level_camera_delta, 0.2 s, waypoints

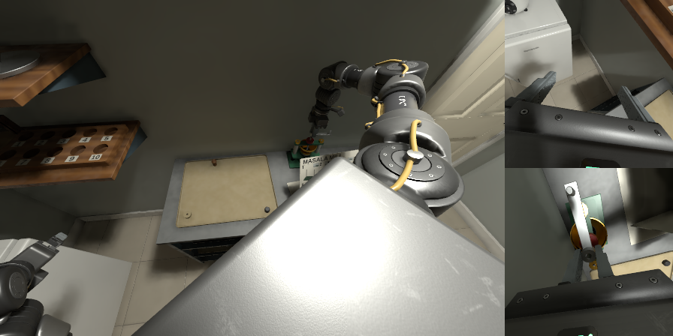R 308 585 650, 0 100 0, 4 0 -100, 23. L -547 474 67, -61 69 38, 54 0 84, 110. Base. Head -41 54. Camera 812, 0 81 59, 100 0 0

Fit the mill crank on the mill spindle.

R500509500499500500489 L499500501500499499500 E502500
